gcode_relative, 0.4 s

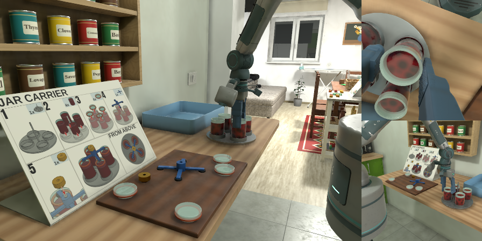R 447 -345 81, -1 0 -100, 14 99 0, 59. Base. Camera 346 700 361, 29 -92 -25, -95 -30 0

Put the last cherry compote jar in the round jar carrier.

G91 G1 X-0.3 Y0.0 Z-7.3 A0.0 B0.0 C0.0 S44.3
